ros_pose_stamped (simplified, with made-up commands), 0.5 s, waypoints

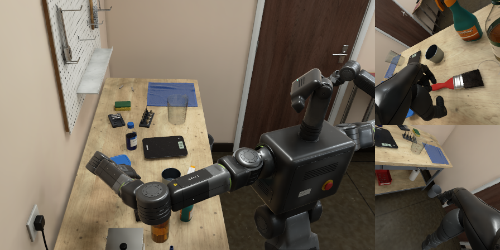R 331 -376 477, 0 0 -100, 95 30 0, 96, tips 15 -12 123, 21 106 124, 4 106 125, -13 107 122, -28 104 102. L 300 549 268, 13 2 -99, -27 96 -2, 19, tips 17 -23 107, 17 -71 108, 6 -43 74, -10 -40 66, -21 -39 59. Base. Camera -657 779 1242, 74 -37 -56, -41 -91 5
right_pose: {position: {x: 0.3311, y: -0.3760, z: 0.4766}, orientation: {x: 0.592, y: 0.806, z: 0.000, w: 0.003}}
right_gripper: {position: 0.0960}
right_thumb: {thumb_x: 0.0150, thumb_y: -0.0121, thumb_z: 0.1231}
right_index: {index_x: 0.0211, index_y: 0.1057, index_z: 0.1242}
right_middle: {middle_x: 0.0040, middle_y: 0.1064, middle_z: 0.1253}
right_ring: {ring_x: -0.0125, ring_y: 0.1067, ring_z: 0.1216}
right_little: {little_x: -0.0282, little_y: 0.1044, little_z: 0.1022}
left_pose: {position: {x: 0.3002, y: 0.5488, z: 0.2678}, orientation: {x: -0.135, y: 0.989, z: 0.001, w: 0.067}}
left_gripper: {position: 0.0185}
left_thumb: {thumb_x: 0.0169, thumb_y: -0.0234, thumb_z: 0.1065}
left_index: {index_x: 0.0168, index_y: -0.0706, index_z: 0.1077}
left_middle: {middle_x: 0.0061, middle_y: -0.0433, middle_z: 0.0744}
left_ring: {ring_x: -0.0101, ring_y: -0.0402, ring_z: 0.0658}
left_little: {little_x: -0.0214, little_y: -0.0394, little_z: 0.0591}
base: {forward: 0.0000, left: 0.0000, turn_left: 0.000}

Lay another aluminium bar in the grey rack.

right_thumb: {thumb_x: 0.0149, thumb_y: -0.0120, thumb_z: 0.1231}
right_ring: {ring_x: -0.0126, ring_y: 0.1067, ring_z: 0.1216}
left_pose: {position: {x: 0.2256, y: 0.6338, z: 0.2220}, orientation: {x: 0.068, y: 0.998, z: -0.003, w: 0.014}}
left_gripper: {position: 0.0189}
left_thumb: {thumb_x: 0.0163, thumb_y: -0.0229, thumb_z: 0.1066}
left_index: {index_x: 0.0173, index_y: -0.0702, index_z: 0.1077}
left_middle: {middle_x: 0.0058, middle_y: -0.0434, middle_z: 0.0737}
left_ring: {ring_x: -0.0101, ring_y: -0.0401, ring_z: 0.0658}
left_little: {little_x: -0.0212, little_y: -0.0394, little_z: 0.0591}
